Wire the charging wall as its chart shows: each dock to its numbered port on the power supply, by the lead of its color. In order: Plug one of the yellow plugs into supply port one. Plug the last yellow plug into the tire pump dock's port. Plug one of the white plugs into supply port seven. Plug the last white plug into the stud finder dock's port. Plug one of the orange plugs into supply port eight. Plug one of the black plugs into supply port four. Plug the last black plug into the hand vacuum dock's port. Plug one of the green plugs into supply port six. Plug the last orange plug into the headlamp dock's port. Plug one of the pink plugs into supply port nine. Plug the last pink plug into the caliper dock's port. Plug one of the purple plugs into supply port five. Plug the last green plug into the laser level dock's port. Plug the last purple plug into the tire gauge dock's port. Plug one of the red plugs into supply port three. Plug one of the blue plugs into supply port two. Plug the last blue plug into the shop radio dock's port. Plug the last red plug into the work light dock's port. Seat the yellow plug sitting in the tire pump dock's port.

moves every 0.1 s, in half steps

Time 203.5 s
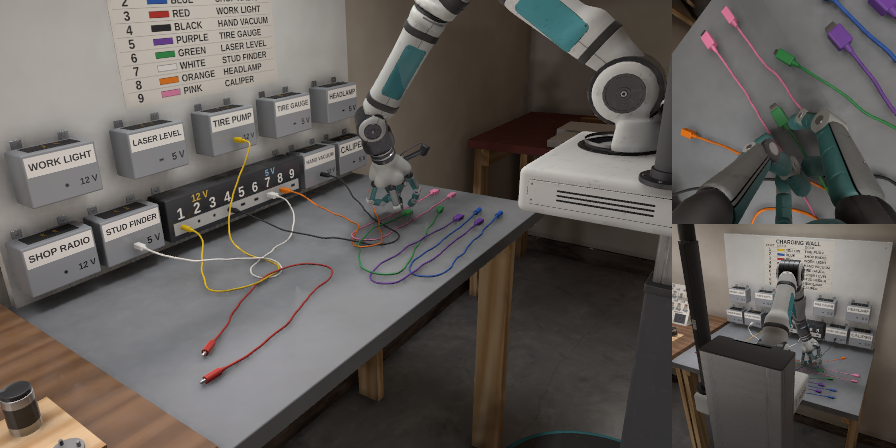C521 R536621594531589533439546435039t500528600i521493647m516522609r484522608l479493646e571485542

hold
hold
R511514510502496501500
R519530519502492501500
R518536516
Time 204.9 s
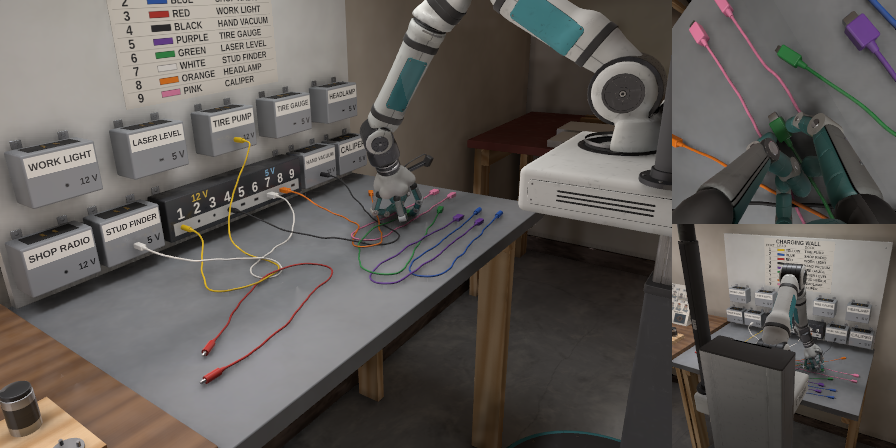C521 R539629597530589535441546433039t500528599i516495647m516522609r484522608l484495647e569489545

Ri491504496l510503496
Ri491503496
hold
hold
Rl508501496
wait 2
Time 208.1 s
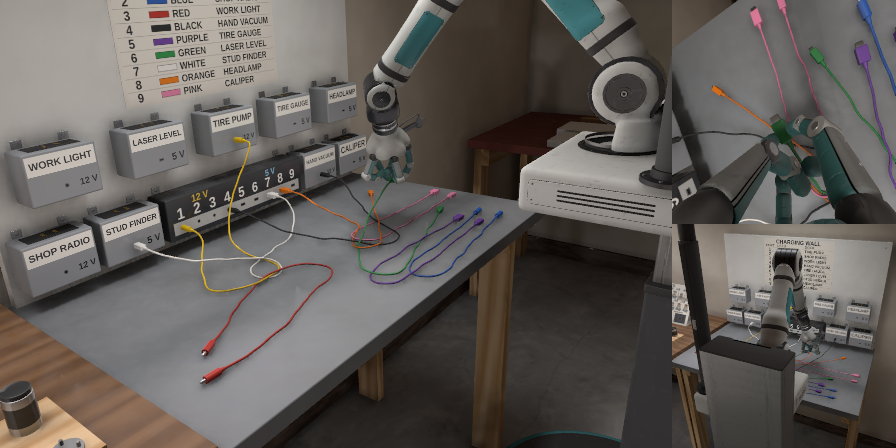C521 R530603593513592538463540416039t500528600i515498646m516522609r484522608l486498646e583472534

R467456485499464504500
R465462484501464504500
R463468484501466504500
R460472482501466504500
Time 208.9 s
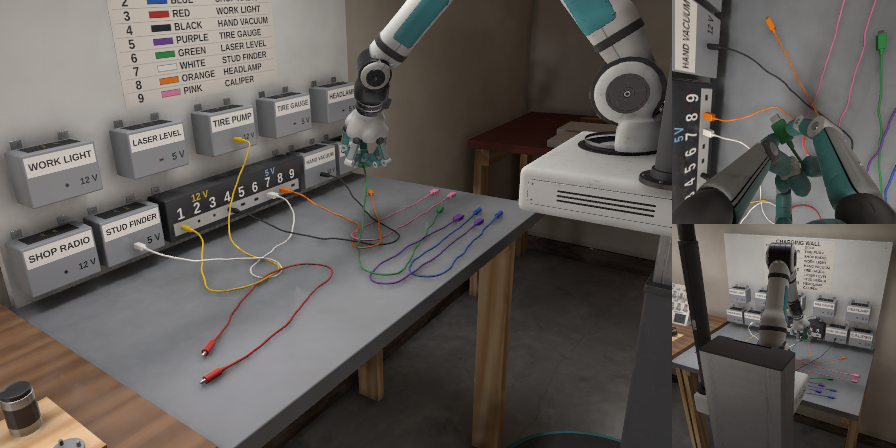C521 R511591585488591539510541409039t500528600i515498646m516522609r484522608l486498646e587467527

R450498479504466501500
R448500478504464501500
R448502478504464501500
R446506478504466499500
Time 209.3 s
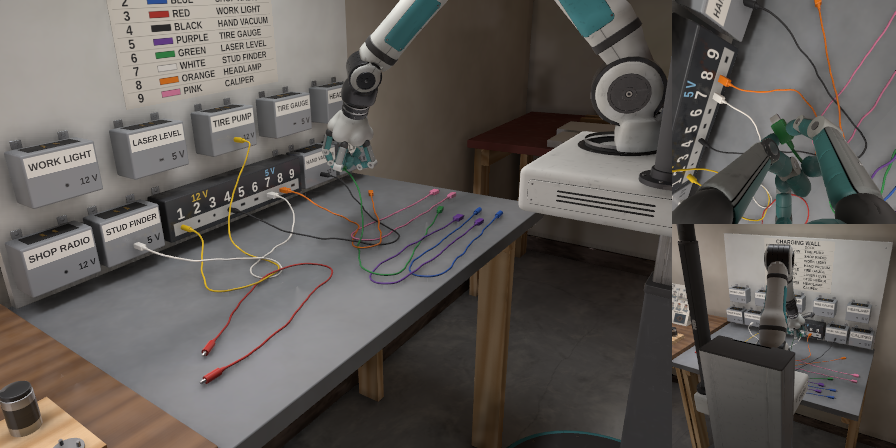C521 R498592580477590537534543417039t500528599i515498646m516522609r484522608l486498646e584469527

R444504477506466500500
R444506479506466500500
R443508481506466500500
R439516488506466502500
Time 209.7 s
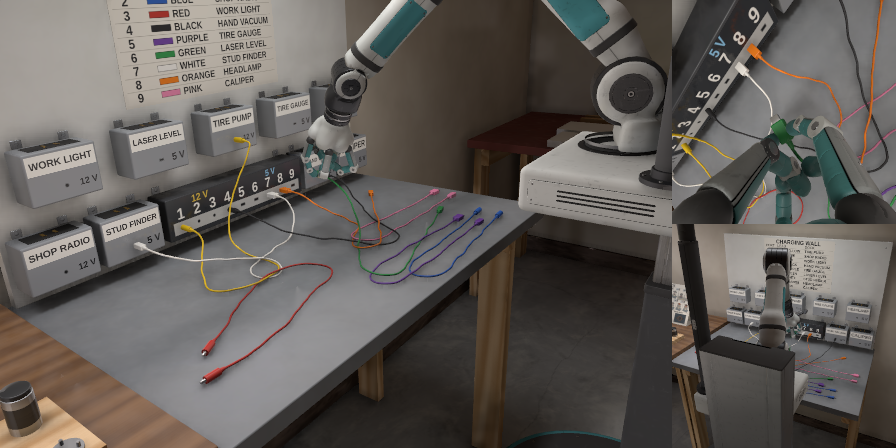C521 R486593576470589535553546429039t500528600i515498646m516522609r484522608l486498646e578473526

R432522494508468503500
R430532506506476502500
R434542520504482501500
R442548533
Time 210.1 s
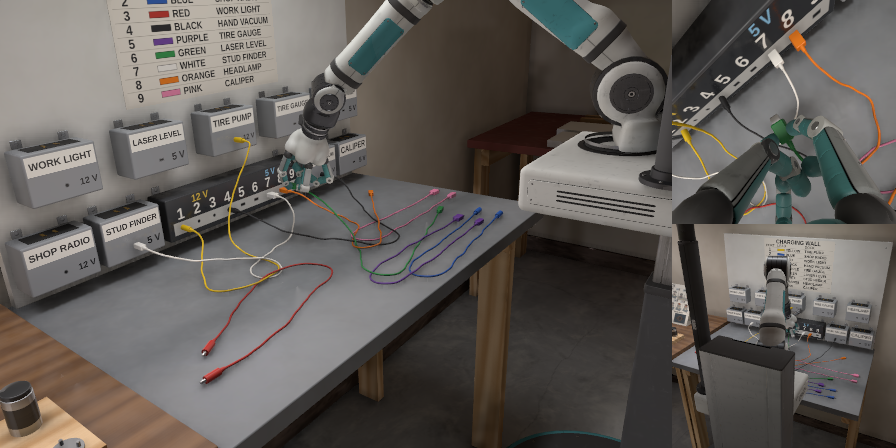C521 R469601577462587532567549445039t500528599i515498646m516522609r484522608l486498646e567483530

R449548540501496503500
R454544542
R457536540
R463524534501502503500
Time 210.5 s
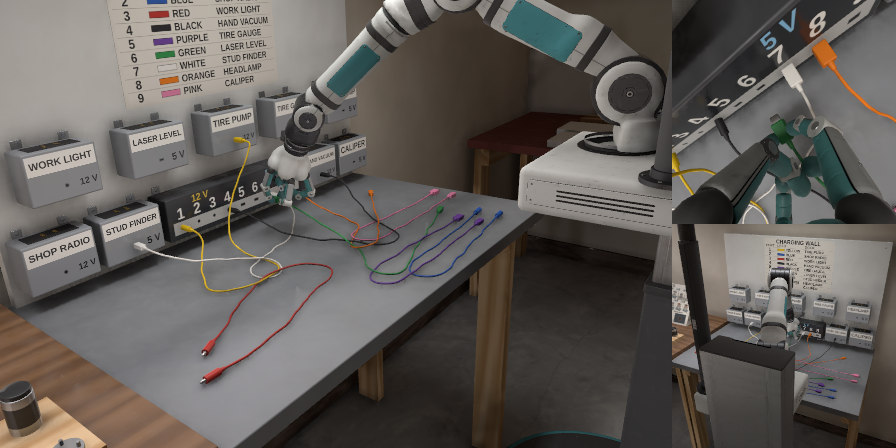C521 R457612585461587531568550446039t500528600i515498646m516522609r484522608l486498646e558497535

R472514527
R487504515
hold
hold
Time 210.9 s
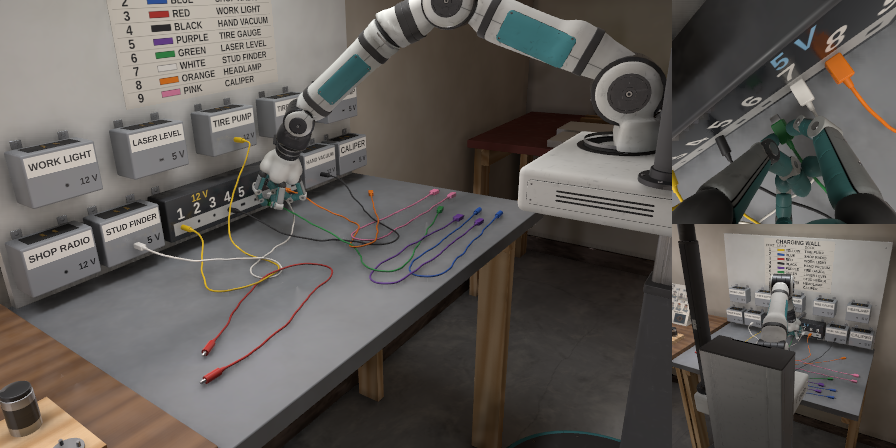C521 R453614589461586532567550446039t500528600i515498646m516522609r484522608l486498646e556502537

hold
R502498501
hold
hold
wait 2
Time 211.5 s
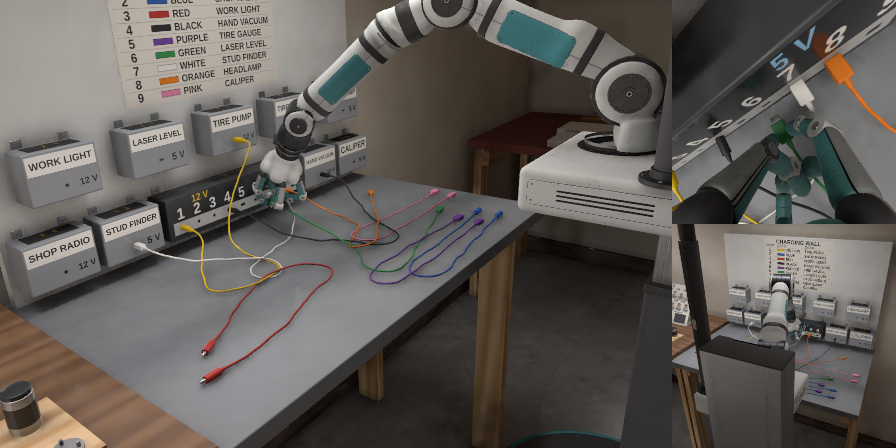C521 R453614589461586532567551446039t500528600i515498646m516522609r484522608l486498646e556502537

R496496507
R489496513
R490496511
R493496508
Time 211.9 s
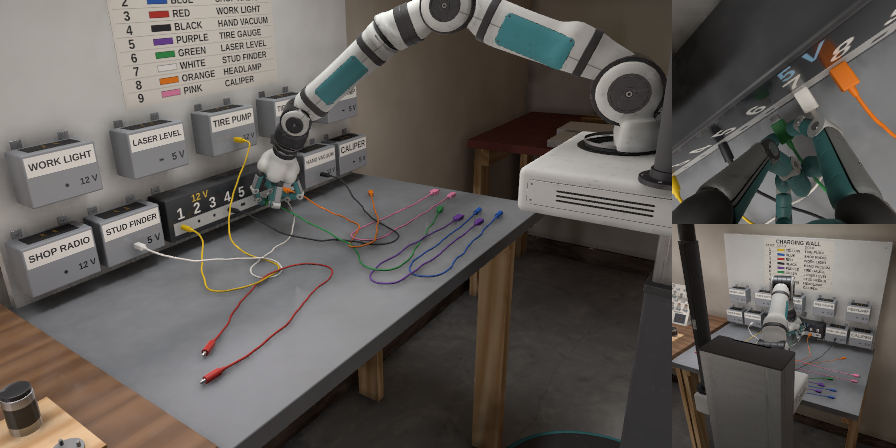C521 R451614591461586532567551446039t500528599i515498646m516522609r484522608l486498646e555504538

R496496507501500503500
R496498505
R496498505
R499498504
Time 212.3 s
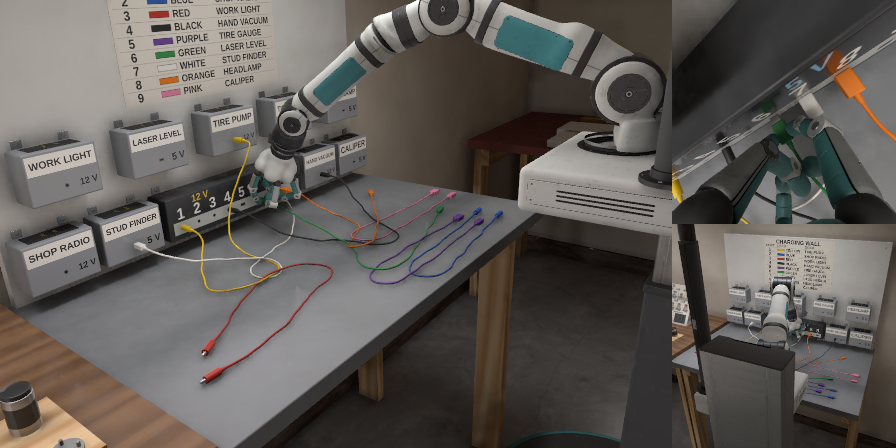C521 R449614592460586533567551446039t500528600i515498646m516522609r484522608l486498646e554506538

R499496504
R496496505
R493498508
R492498510
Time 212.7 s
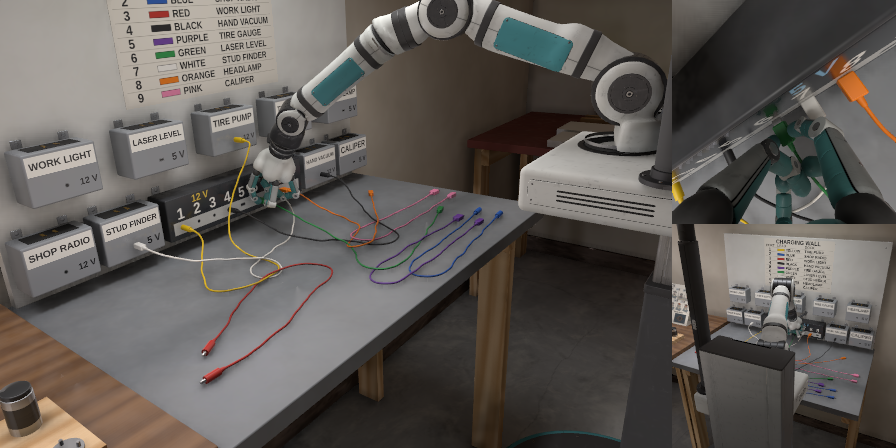C521 R448614593460586532567551446039t500528600i515501645m516522609r484522608l486501645e554507539

R494498513500492500500
R496496513500486500500
R495498509499496502500
R493498502499512502500
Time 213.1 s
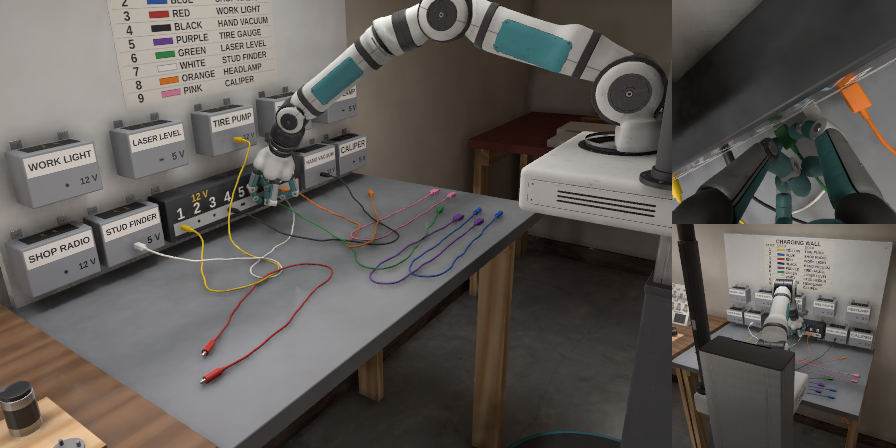C521 R447613594459586530569551449039t500528599i515503645m516522609r484522608l486504644e554508540

R492498497502520501500
R492498497502518501500
R495498503499504502500
R500498506499490502500
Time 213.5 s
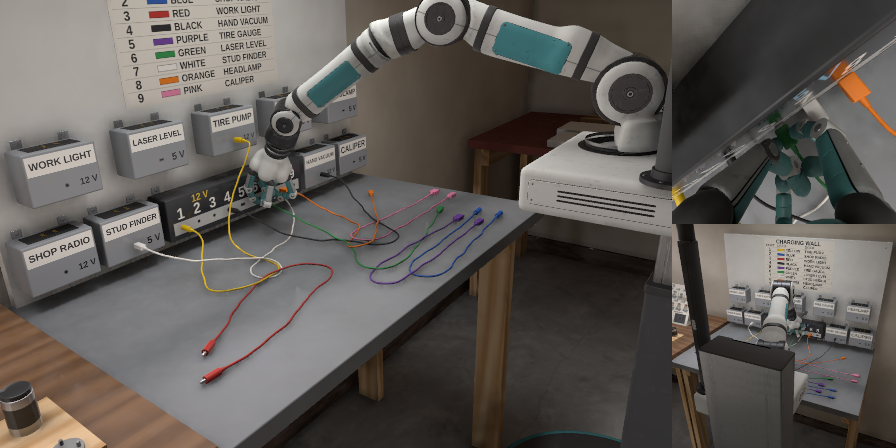C521 R447614594463586535564551442039t500528600i515503645m516522609r484522608l487504644e553510539

R503496505501488503500
R504496499
R504498499
R502498501500500500500
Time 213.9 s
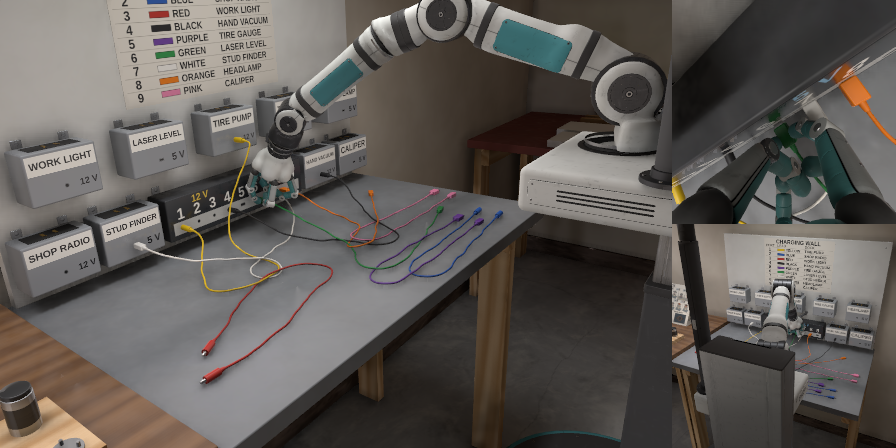C521 R447614594460586533567551446039t500528599i515502645m516522609r484522608l486503644e554508539

hold
hold
R495490503
R491484503
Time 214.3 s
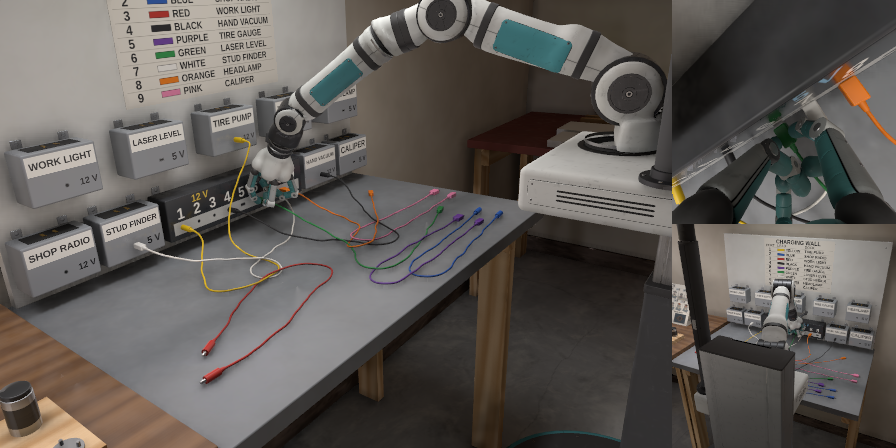C521 R447613594461586532567551446039t500528600i515502645m516522609r484522608l486503644e554508539

R492490504
R496500505
R497504503
R497504503
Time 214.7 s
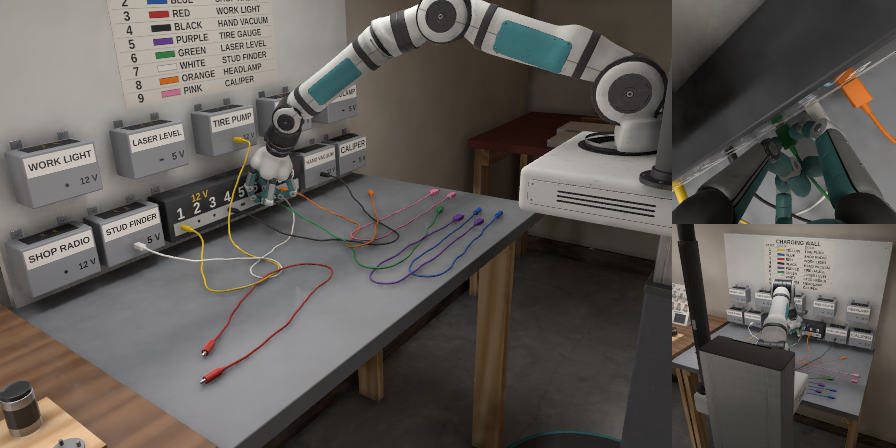C521 R447613594461586532567551446039t500528599i515503645m516522609r484522608l486503644e553509539

R497500503
R498494506
R498490506
R498490506
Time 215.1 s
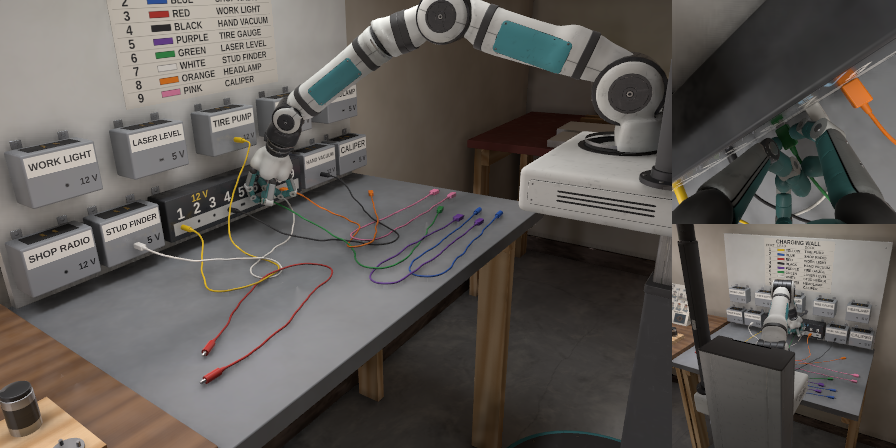C521 R447613594461586532567551446039t500528600i515503645m516522609r484522608l486504644e553509539

R498494506
R499500504
R499504504
R498504506
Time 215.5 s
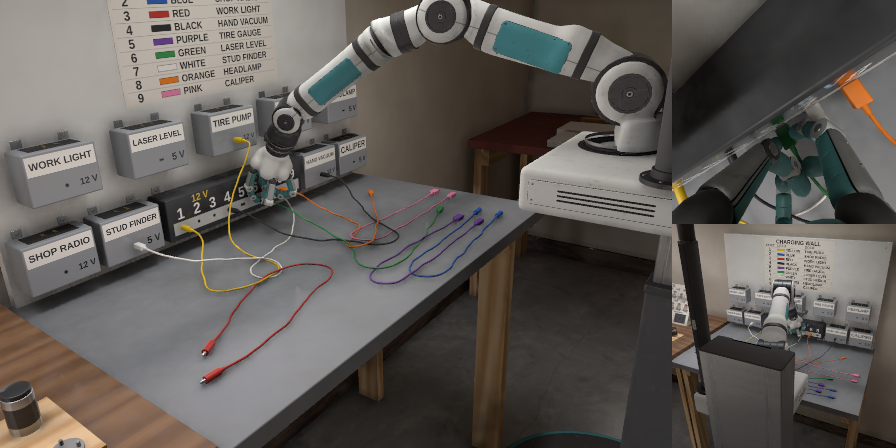C521 R446613594461586532567551446039t500528599i515503645m516522609r484522608l486504644e553509539

R496498505
R497492503
R497490501
R497490501
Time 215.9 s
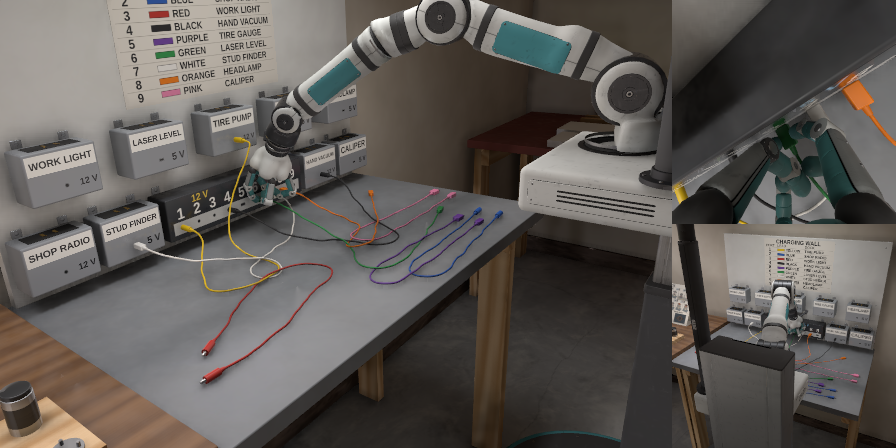C521 R446613594461586532567551446039t500528600i515503645m516522609r484522608l486503644e553509539

R497494501
R499500504
R499502504
R497502503
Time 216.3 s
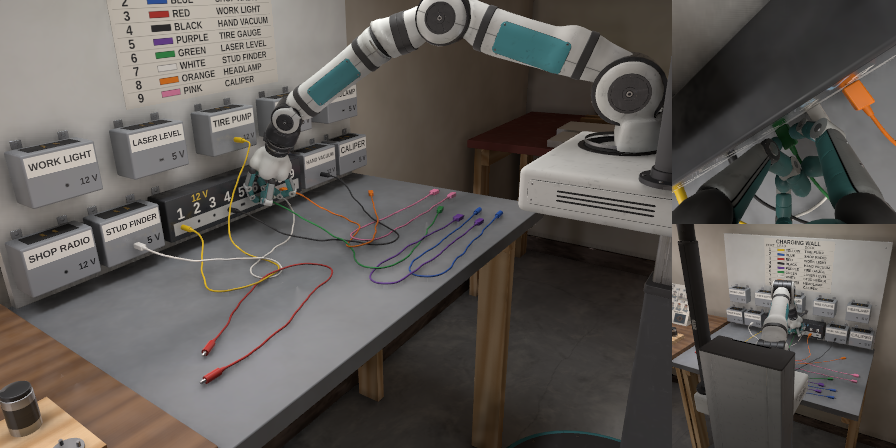C521 R446613594461586532567551446039t500528600i515503645m516522609r484522608l486503644e553510539

R497500503
R499494504
R498490506
R498490506
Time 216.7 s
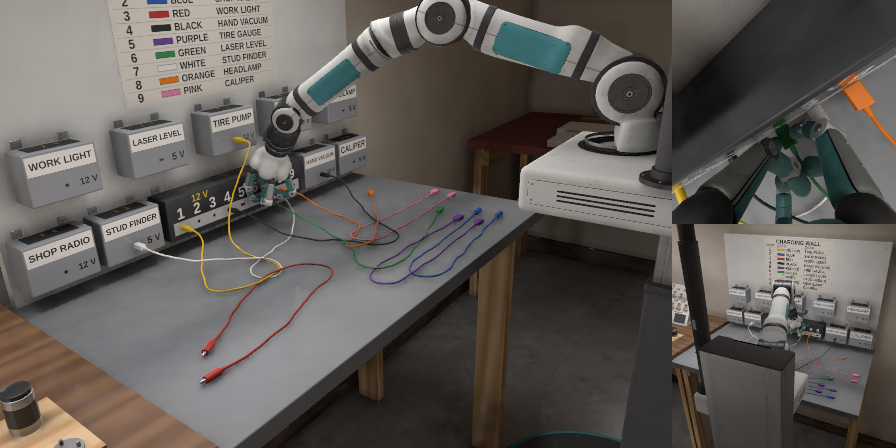C521 R446613594461586532567551446039t500528599i515503645m516522609r484522608l486503644e553510539

R499492504
R499496504
R498500506
R498502506
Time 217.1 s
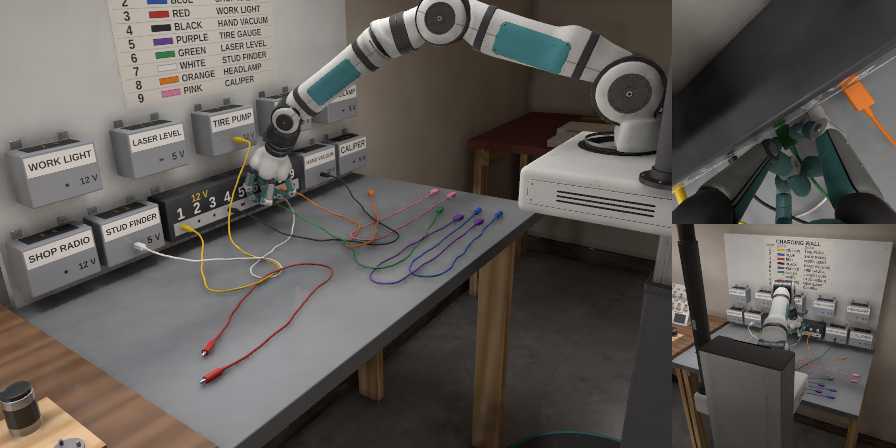C521 R446613594461586532567551446039t500528600i515503644m516522609r484522608l486504644e553510540

R498498506
R497494503
hold
hold
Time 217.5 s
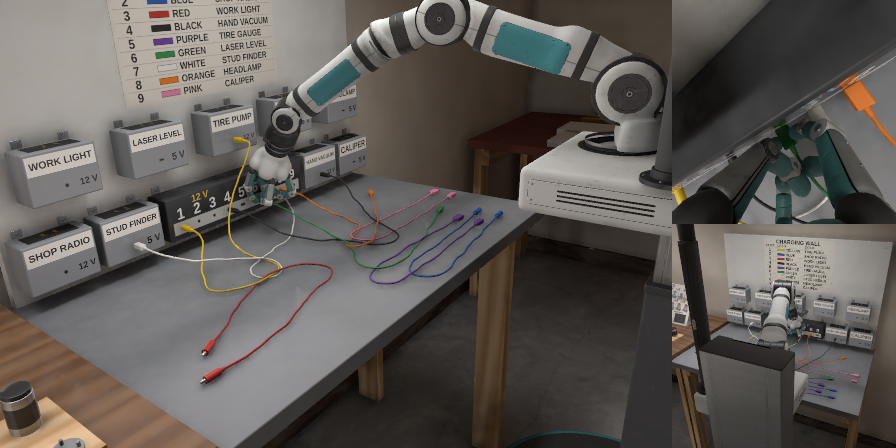C521 R446613594461586532567551446039t500528599i515504644m516522609r484522608l486504644e553510540

R502496501
R505498497
R505498497
hold
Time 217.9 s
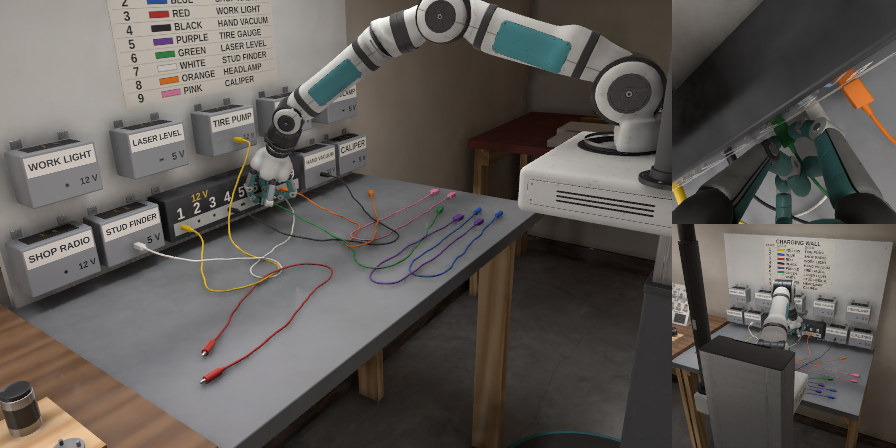C521 R446613594461586532567551446039t500528600i515501645m516522609r484522608l486501645e553509539

hold
hold
Ri506498500l494498500
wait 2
Ri506498500l494498500
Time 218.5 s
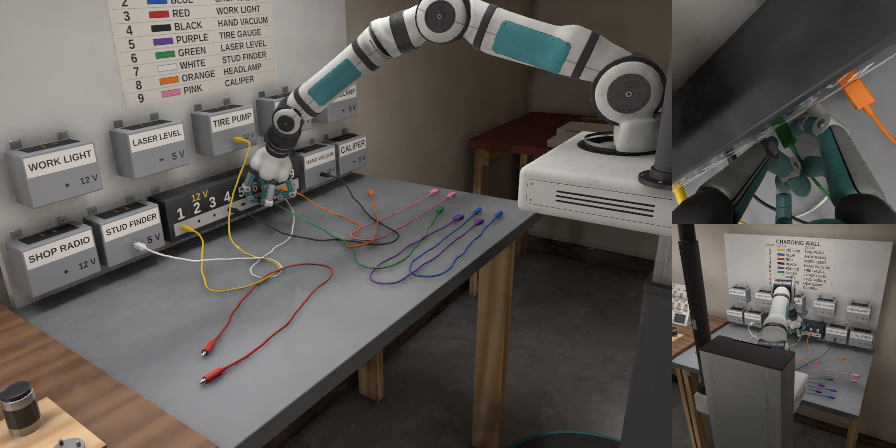C521 R446613594460586532567551446039t500528599i520500645m516522609r484522608l481500644e553509539

Ri504496501l495496501
Ri501495501l497495501
Rl500495502
Ri499497501
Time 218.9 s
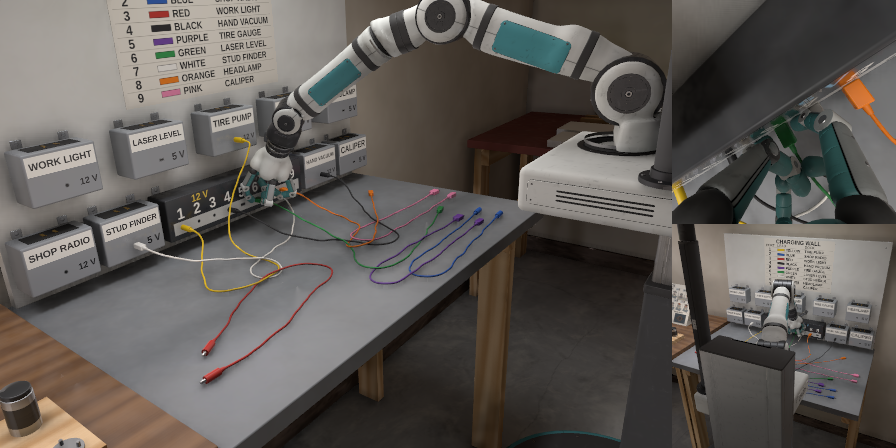C521 R446613594460586532567551446039t500528600i522495646m516522609r484522608l478495646e553509539

hold
hold
R513480492
R525464483
